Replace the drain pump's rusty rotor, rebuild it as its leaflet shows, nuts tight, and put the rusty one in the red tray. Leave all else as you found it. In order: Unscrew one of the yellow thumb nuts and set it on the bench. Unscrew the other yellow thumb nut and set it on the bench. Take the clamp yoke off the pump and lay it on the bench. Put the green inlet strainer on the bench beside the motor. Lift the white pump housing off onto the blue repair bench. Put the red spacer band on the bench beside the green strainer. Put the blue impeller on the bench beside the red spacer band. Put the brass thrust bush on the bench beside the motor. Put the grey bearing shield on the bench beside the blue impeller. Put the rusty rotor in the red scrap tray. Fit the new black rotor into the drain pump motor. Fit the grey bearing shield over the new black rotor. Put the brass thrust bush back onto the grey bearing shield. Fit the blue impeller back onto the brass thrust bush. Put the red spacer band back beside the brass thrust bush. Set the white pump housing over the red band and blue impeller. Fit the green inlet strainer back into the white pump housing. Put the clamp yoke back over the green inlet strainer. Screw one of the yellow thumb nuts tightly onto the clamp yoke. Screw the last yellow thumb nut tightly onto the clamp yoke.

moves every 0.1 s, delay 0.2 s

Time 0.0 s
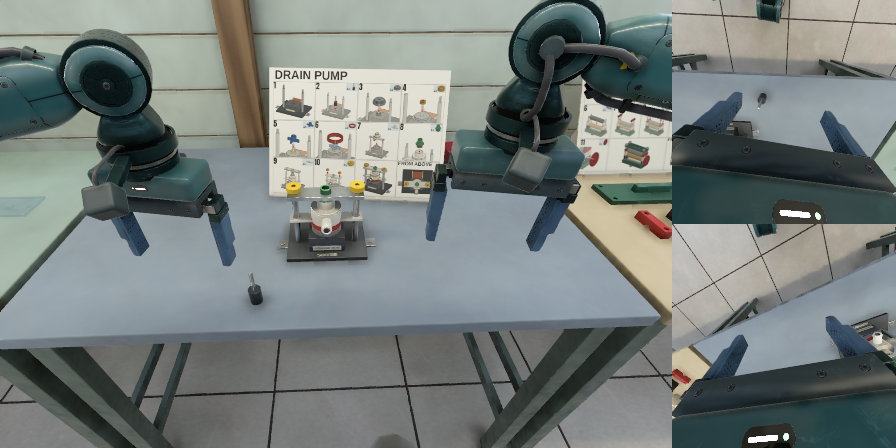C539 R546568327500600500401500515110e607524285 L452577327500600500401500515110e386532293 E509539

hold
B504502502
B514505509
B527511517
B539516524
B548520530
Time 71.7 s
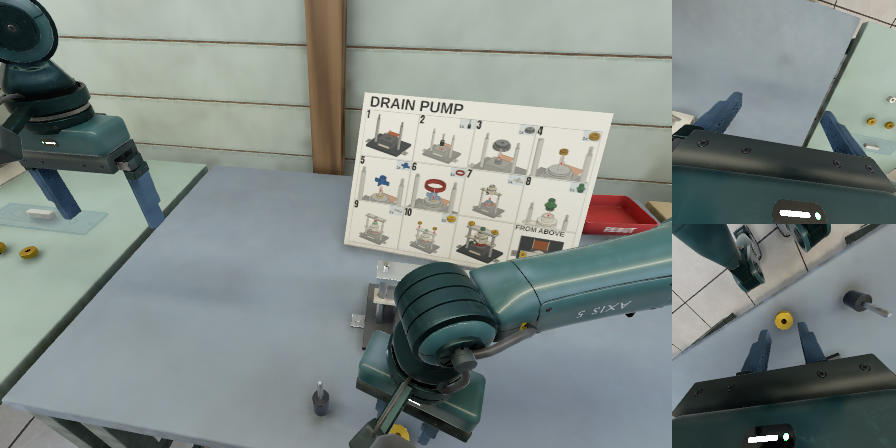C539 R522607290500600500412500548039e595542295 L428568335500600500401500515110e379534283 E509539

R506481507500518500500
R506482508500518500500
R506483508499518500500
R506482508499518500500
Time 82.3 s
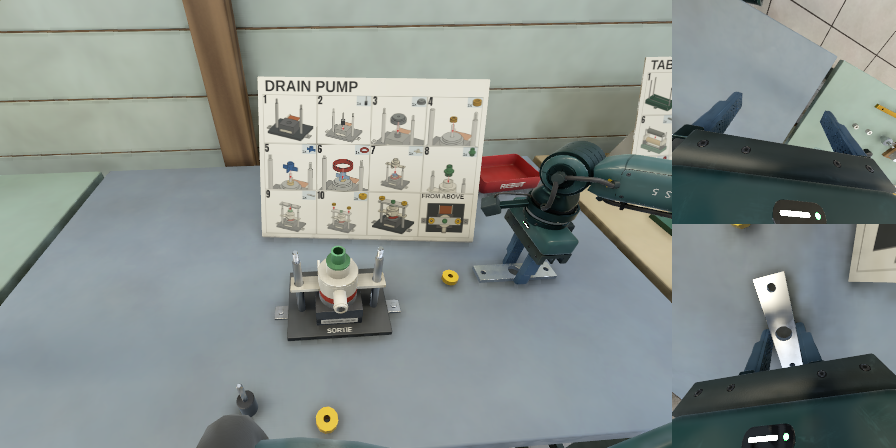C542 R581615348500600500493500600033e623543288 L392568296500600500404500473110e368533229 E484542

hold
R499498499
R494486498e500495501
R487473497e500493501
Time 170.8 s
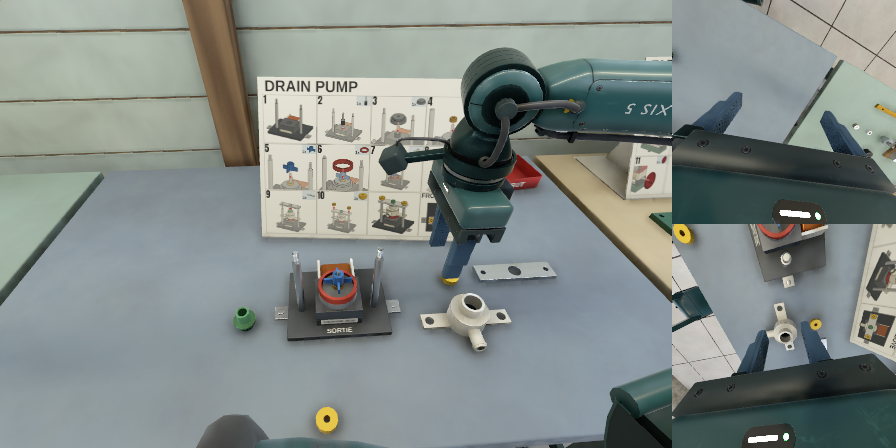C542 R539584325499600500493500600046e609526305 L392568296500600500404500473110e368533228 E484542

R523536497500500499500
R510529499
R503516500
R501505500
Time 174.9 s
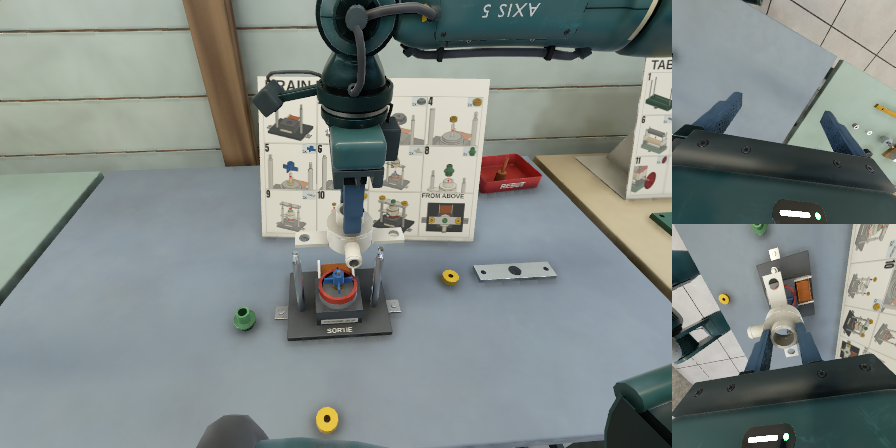C542 R504568328500600500494500600033e579512319 L392568296500600500404500473110e368533228 E484542

hold
R501500500
hold
hold
R501511499
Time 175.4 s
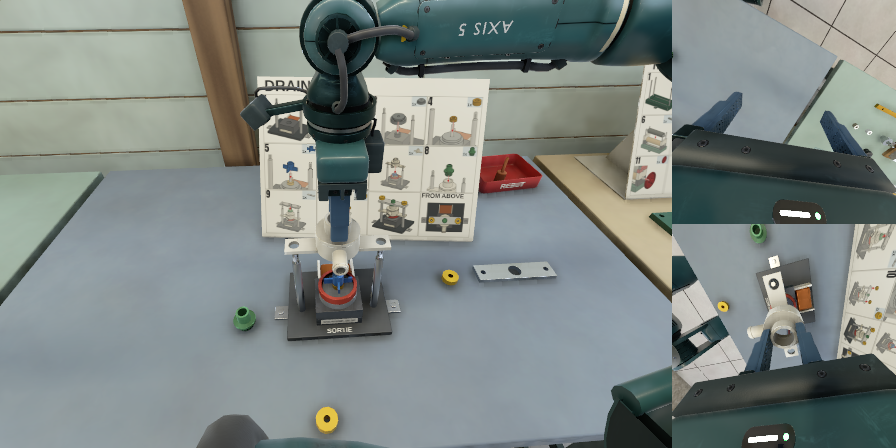C542 R502571329500600500494500600033e576513321 L392567296500600500404500473110e368533228 E484542

R501520499500499500500
R501520499
R500513500
R500507500
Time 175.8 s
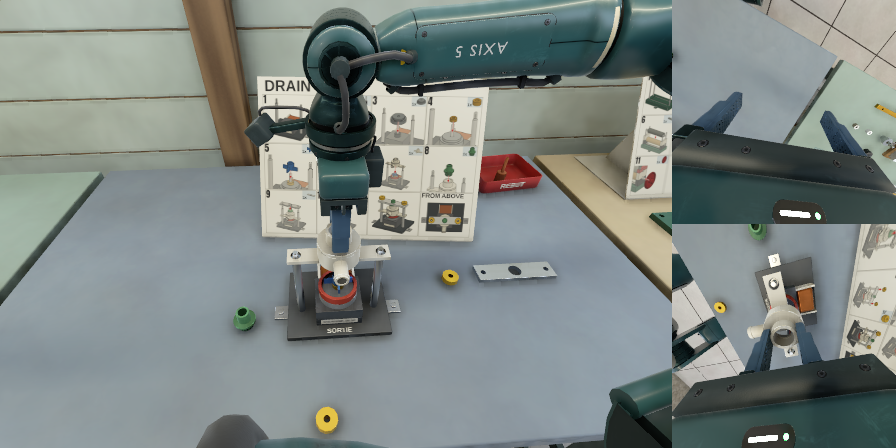C542 R502576328500600500493500600033e576515321 L392567296500600500404500473110e368533228 E484542

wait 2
R500499500
R500501500
R500509500
R500518500
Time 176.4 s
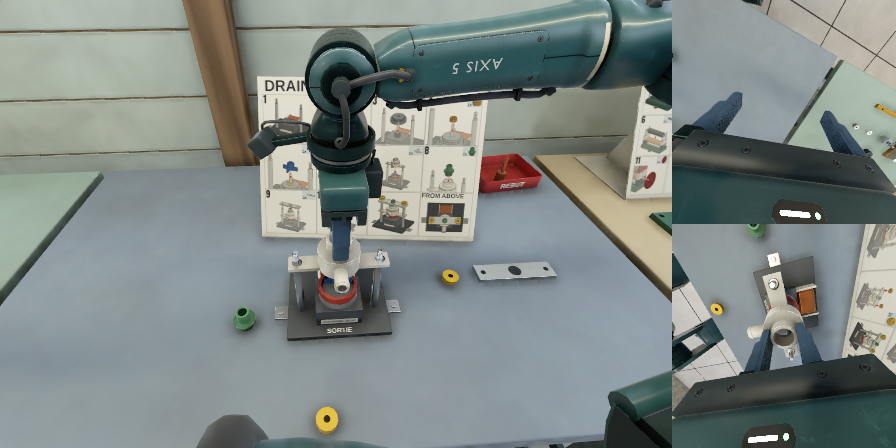C542 R502579328500600500493500600033e577517322 L392567296500600500404500473110e368533228 E484542

R500522500
R500522500
R500518499
R500512500
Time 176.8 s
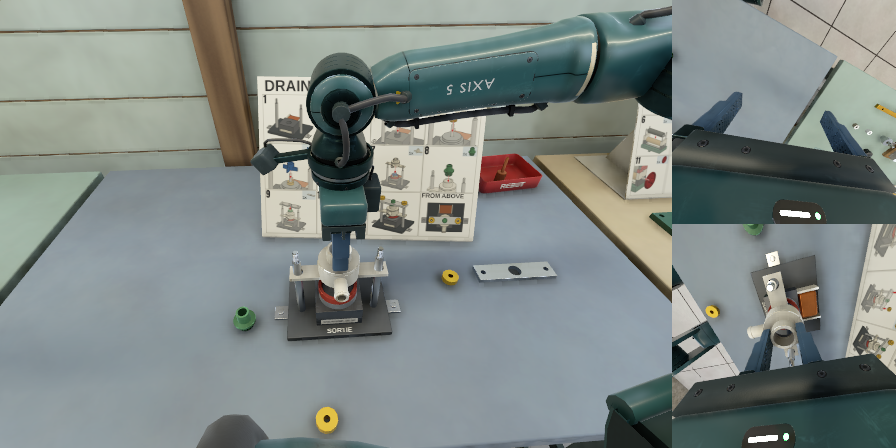C542 R502585329500600500493500600033e576520323 L392567296500600500404500473110e368533228 E484542

R500506500e499499500
hold
hold
hold
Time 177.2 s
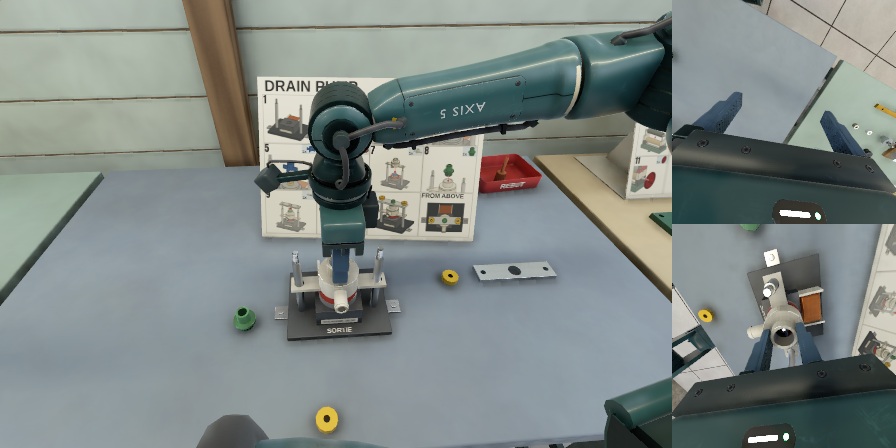C542 R502590329500600500493500600033e575522324 L392567296500600500404500473110e368533229 E484542

R500501500
R500500500500500500513
hold
hold
hold
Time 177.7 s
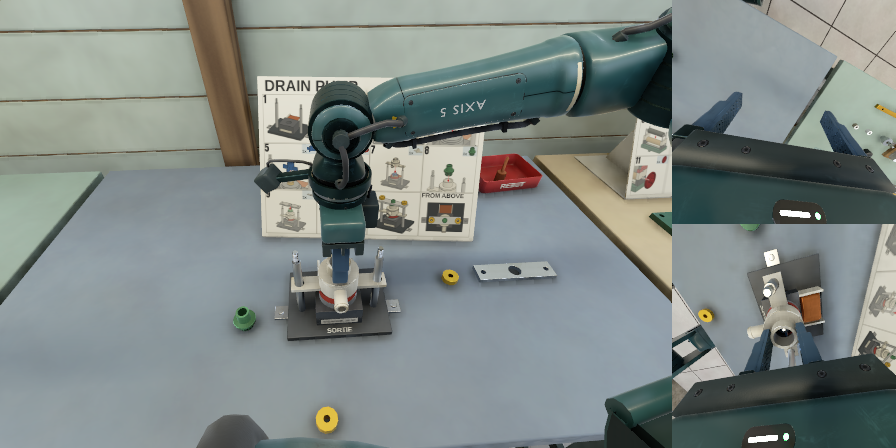C542 R502590329500600500493500600037e575521324 L392567296500600500404500473110e368533228 E484542

R500498500
R500488500
R498476500
R488469499
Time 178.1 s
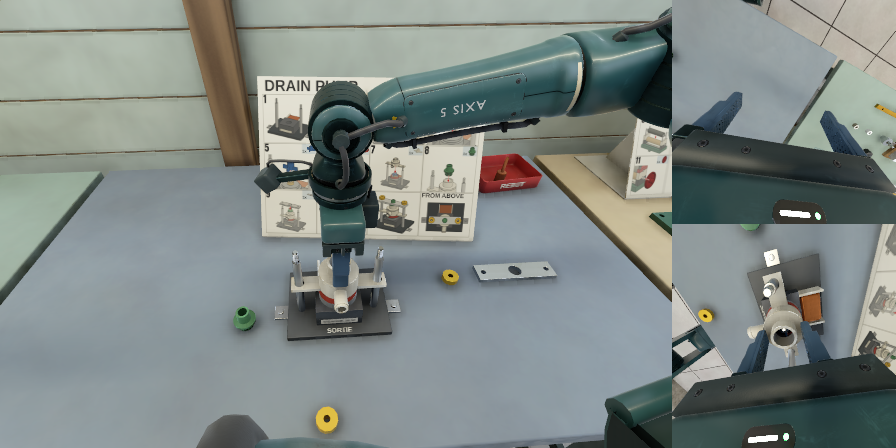C542 R502590328500600500493500600046e575521323 L392567296500600500404500473110e368533228 E484542

R476469496500500500486
R465480494
R458495493
R455510492e454500505
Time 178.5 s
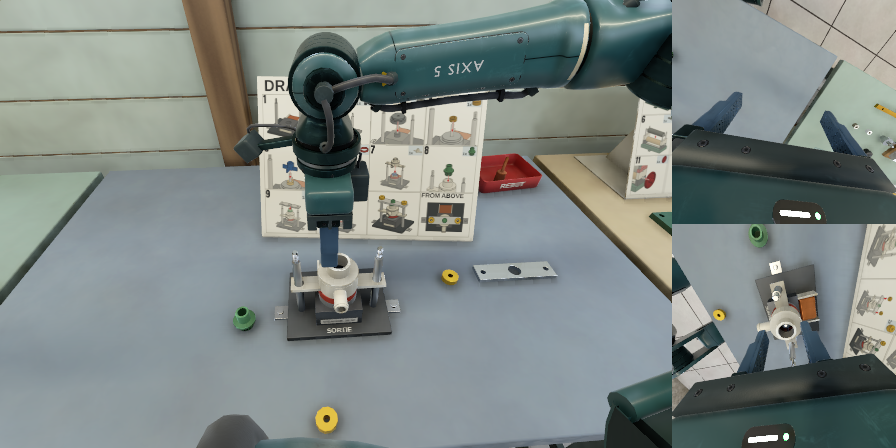C542 R497578328500600500493500600041e571516323 L392567296500600500404500473110e368533229 E484542

R456520492e455506504
R463528493e461512503
R469534494
R476540496
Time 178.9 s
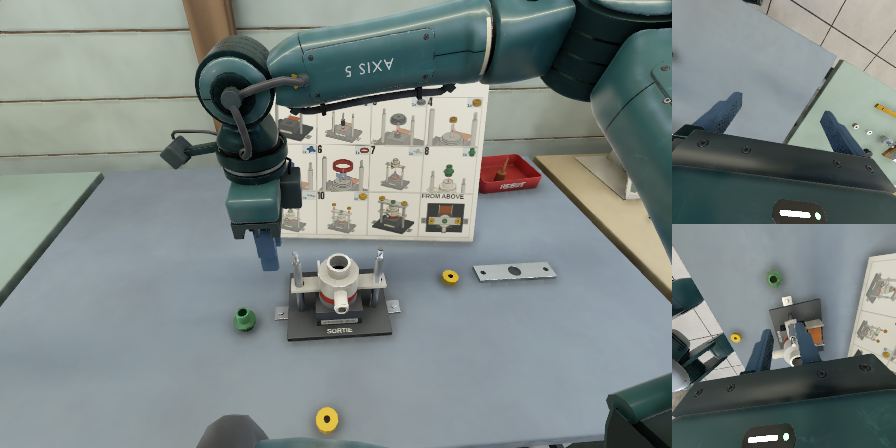C542 R478581324500600500493500600032e552516325 L392568296500600500404500473110e368533229 E484542

R482542497
R491537498
R497527499
R499515500
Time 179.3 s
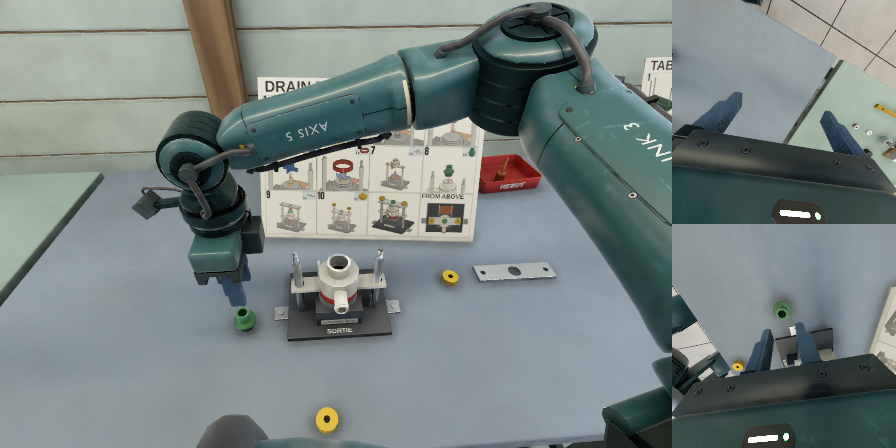C542 R467597322500600500493500600032e539525326 L392568296500600500404500473110e368533228 E484542

hold
hold
hold
R500507500
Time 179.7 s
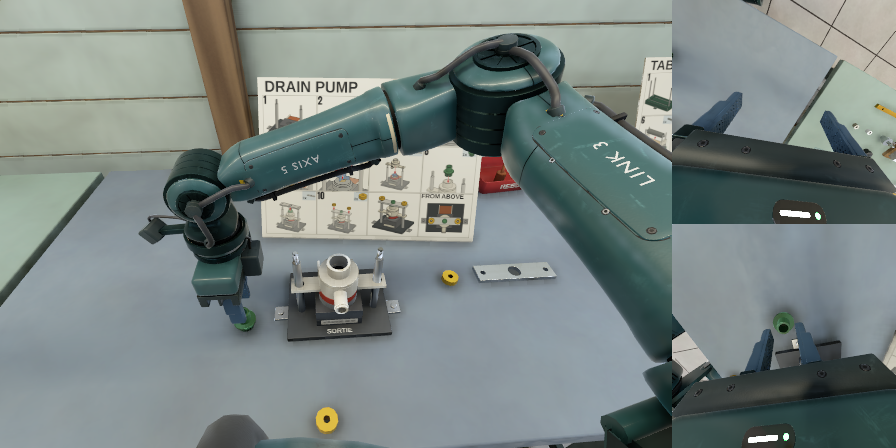C542 R466605322500600500493500600032e538529326 L392568296500600500404500473110e368533228 E484542

R500514500
R500516500
R500513499
R500508499
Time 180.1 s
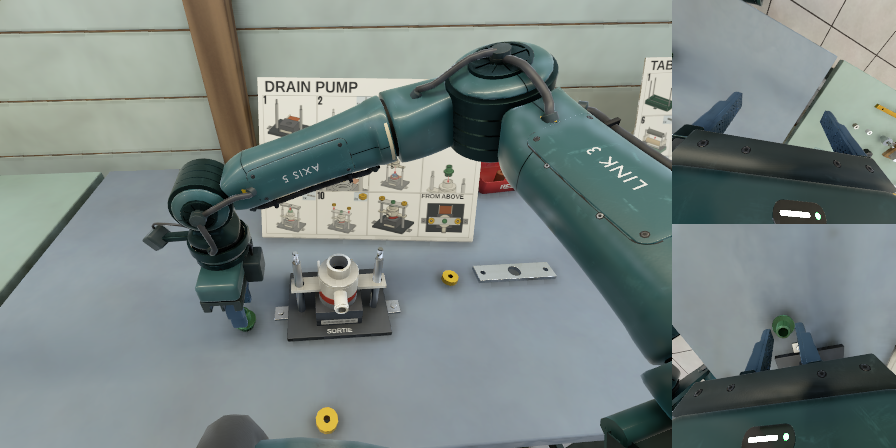C542 R466609322500600500493500600032e537531326 L392568296500600500404500473110e368533228 E484542

hold
hold
R500500500500500500468
hold
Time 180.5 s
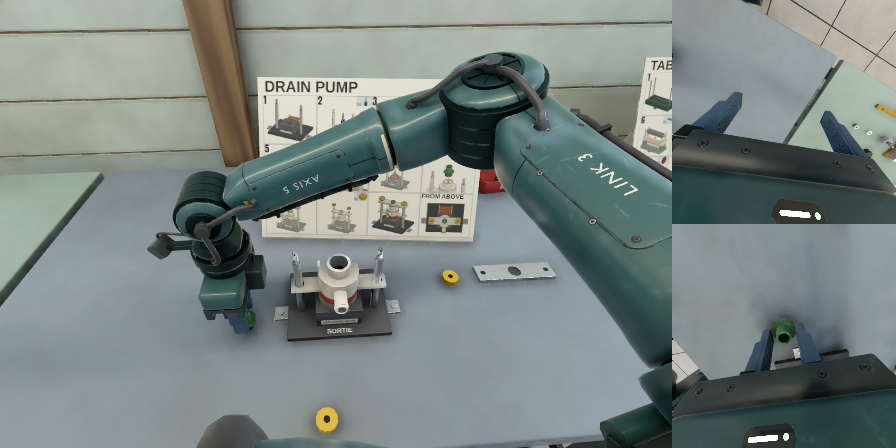C542 R466611322500600500493500600032e537533326 L392568296500600500404500473110e368533228 E484542

hold
hold
hold
hold
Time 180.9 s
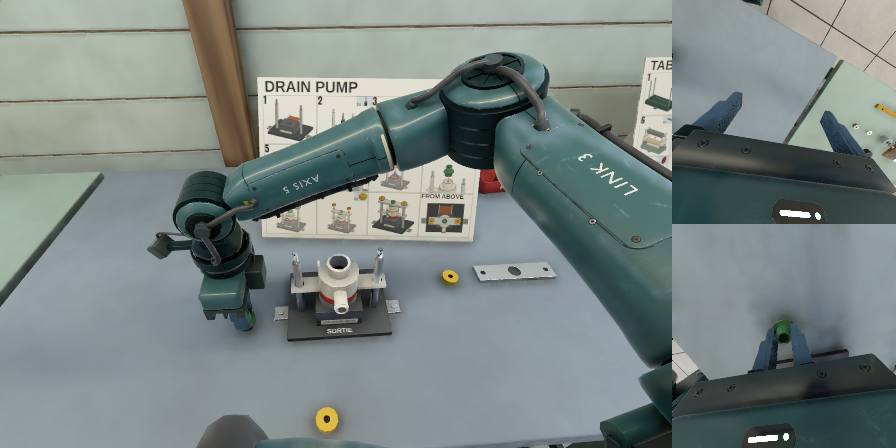C542 R466611322500600500493500600019e537533326 L392568296500600500404500473110e368533228 E484542

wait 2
R501485500
R502469501
R503457502
R506453501e512474497
R512453502e515473496
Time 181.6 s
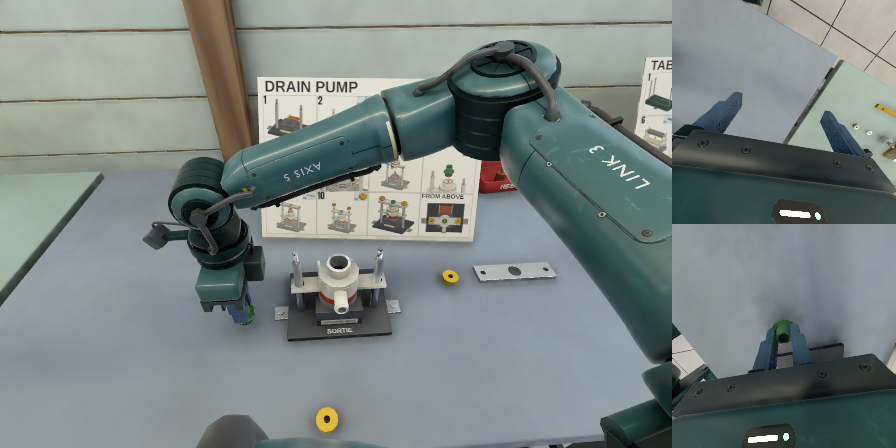C542 R466605322500600501493499600019e538529326 L392568296500600500404500473110e368533228 E484542

R517454504e521475496
R525459505
R532464506
R539475507
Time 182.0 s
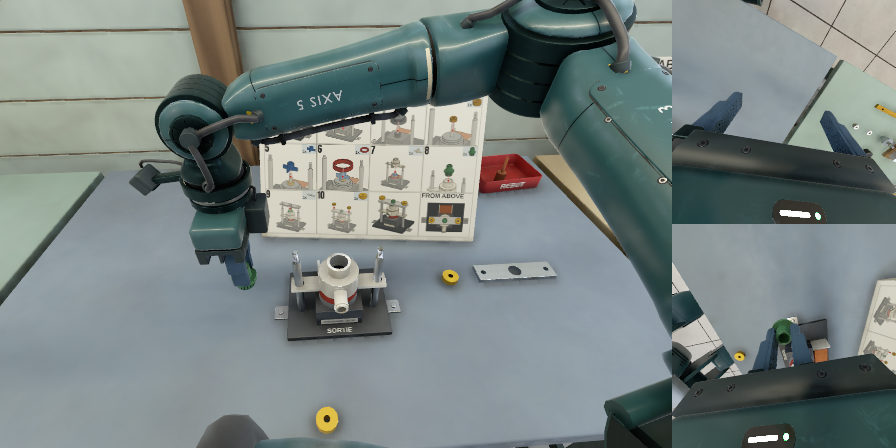C542 R471584323500600501493499600019e545518325 L392567296500600500404500473110e368533229 E484542

R544485508
R546498508
R544509507
R531518505
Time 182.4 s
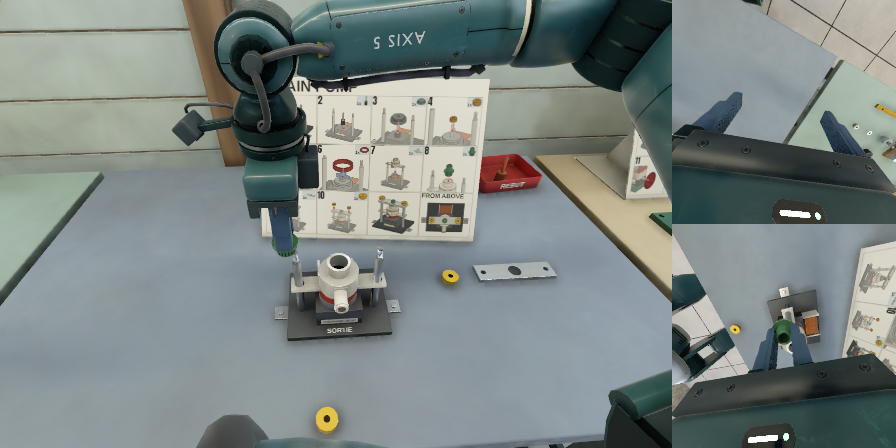C542 R488573326499600500493499600019e563513323 L392567296500600500404500473110e368533228 E484542

R518519503e515506498
R507512501
hold
R500501500
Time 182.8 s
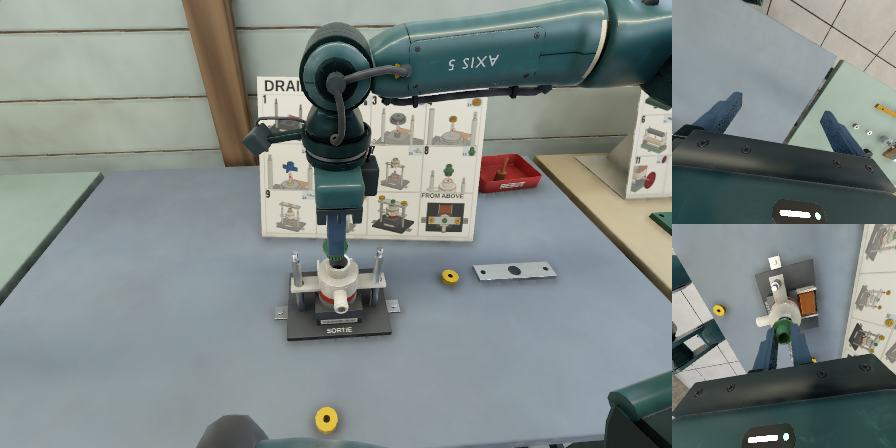C542 R502579328500600500493500600019e576517322 L392567296500600500404500473110e368533228 E484542

hold
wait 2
R500504501
R500509501
R500513500
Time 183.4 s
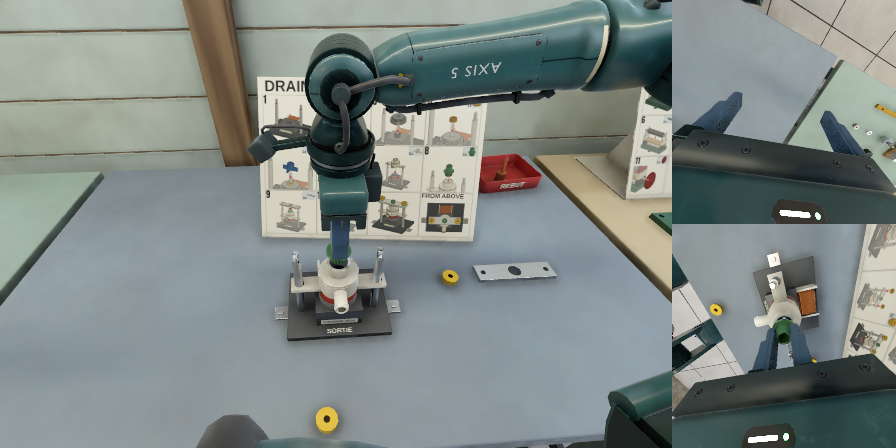C542 R502580328500600500493500600019e576517322 L392568296500600500404500473110e368533228 E484542

R500514500
R500508500
hold
hold
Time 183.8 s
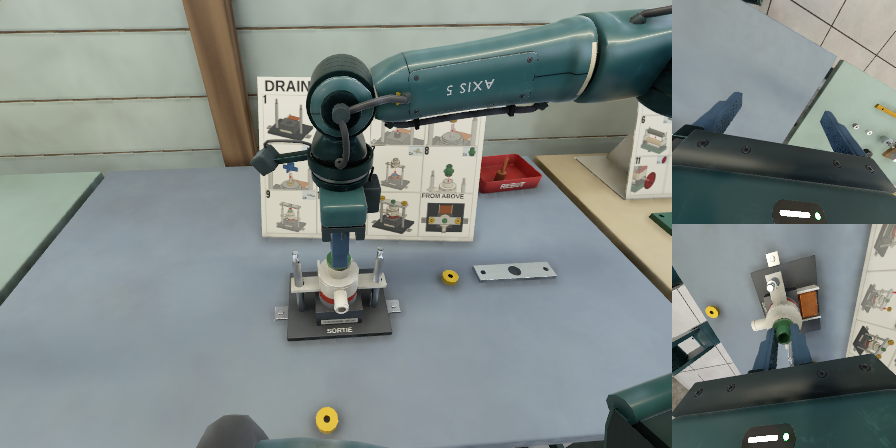C542 R502585329500600500493500600019e576519323 L392568296500600500404500473110e368533228 E484542

hold
R500500500500500500513
hold
hold
hold
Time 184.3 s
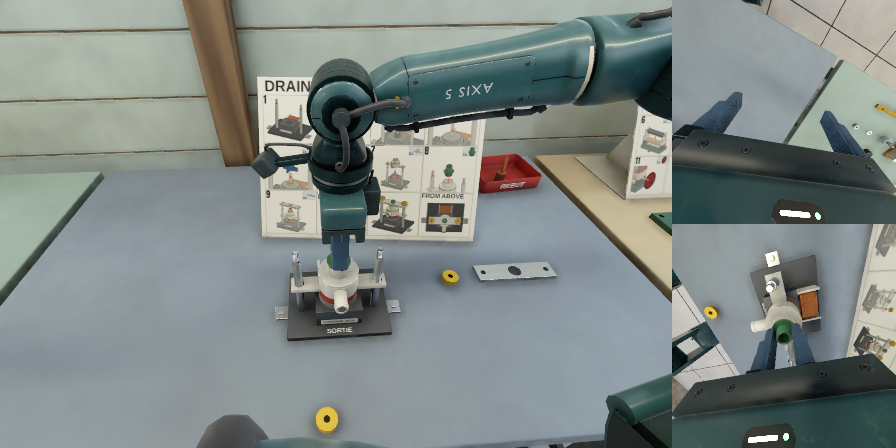C542 R502585329500600500493500600026e576519323 L392568296500600500404500473110e368533228 E484542

R501497500
R502487501
R506478502
R522481506
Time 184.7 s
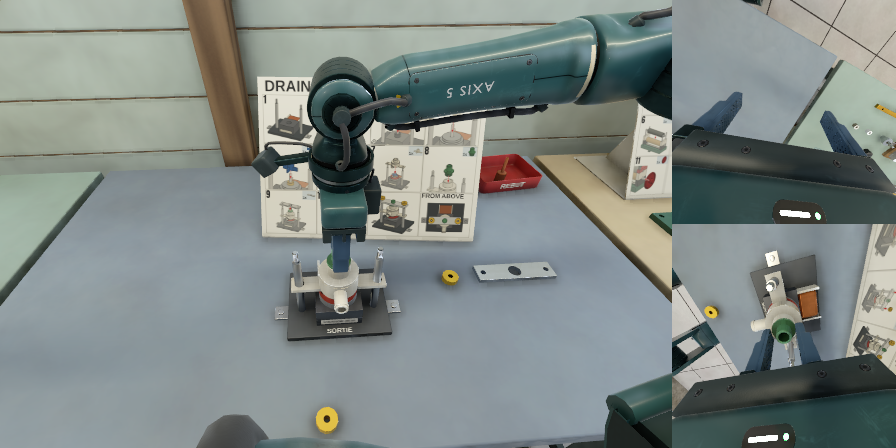C542 R502584329500600500493500600032e576519323 L392568296500600500404500473110e368533228 E484542

R540491510500500500514
R549502512
R552508513e543511479
R552513513e540513477
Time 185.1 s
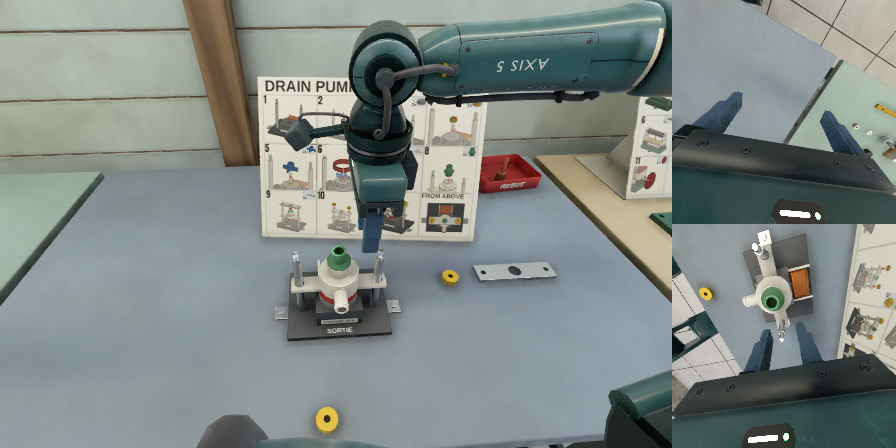C542 R514578332499600500493499600038e586518319 L392568296500600500404500473110e368533228 E484542

R552515512e537516476
R553517512
R551518512500501499500
R551520512
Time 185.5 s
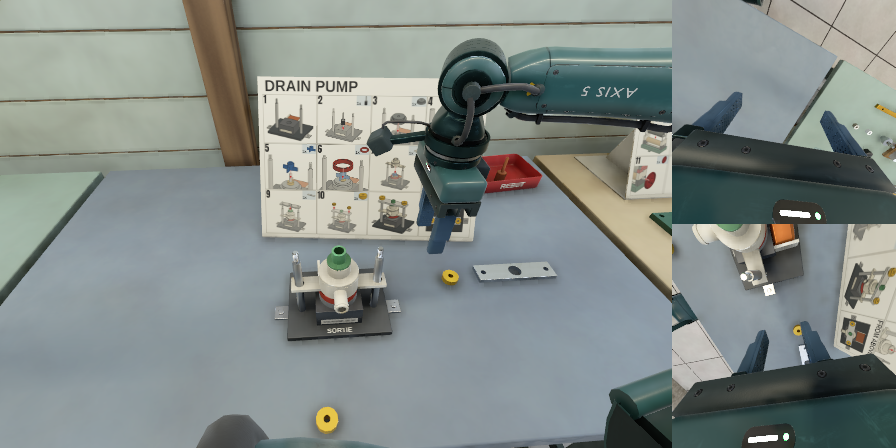C542 R537584337499600500493500600046e604525309 L392567296500600500404500473110e368533228 E484542

R549521512500500499500
R549523512
R549525512
R547528511
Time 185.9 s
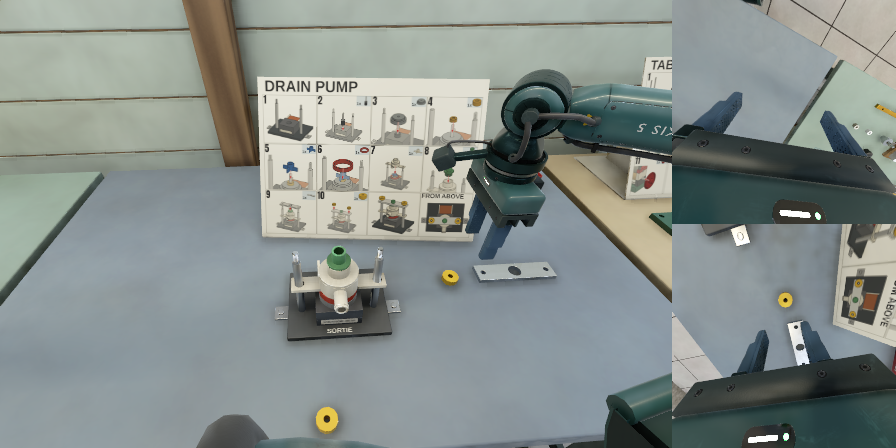C542 R559592342499600500494500600046e617533297 L392568296500600500404500473110e368533228 E484542

R543530510
R530528507
R518525504
R508515502
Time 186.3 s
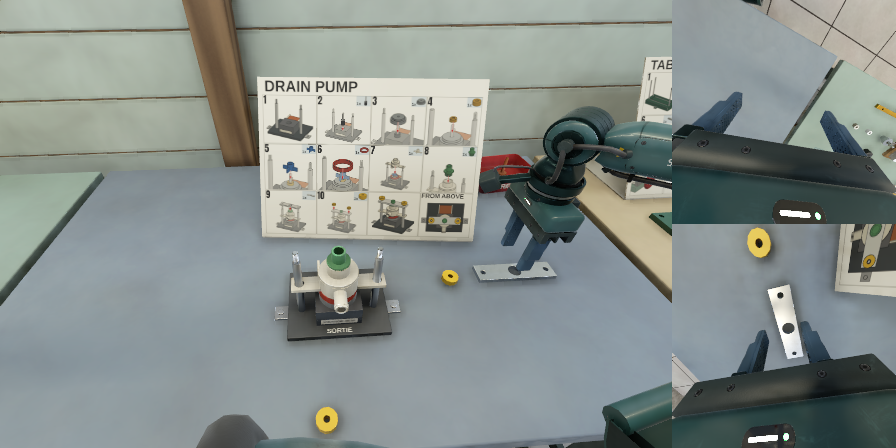C542 R578605347499600500494500600046e623538289 L392568296500600500404500473110e368533228 E484542

hold
hold
hold
hold
R499506500
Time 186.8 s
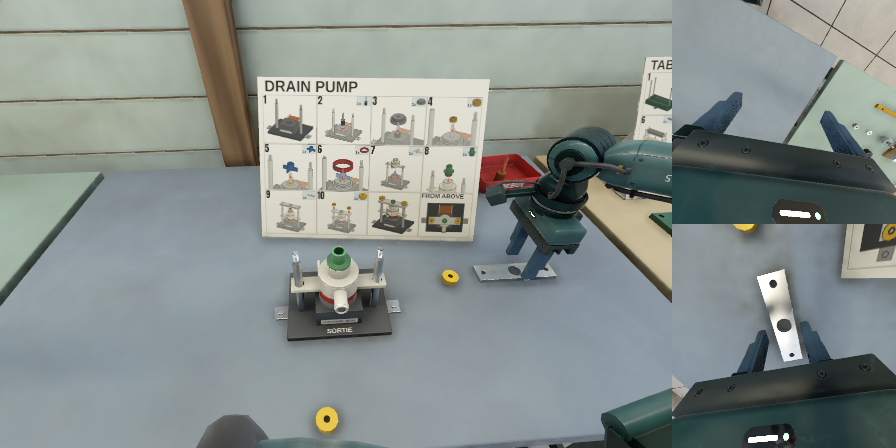C542 R581610348500600500494500600046e623540288 L392568296500600500404500473110e368533228 E484542

R499512500
R500514500
R500511500e498497504 Le500500499
R500506500e498497503
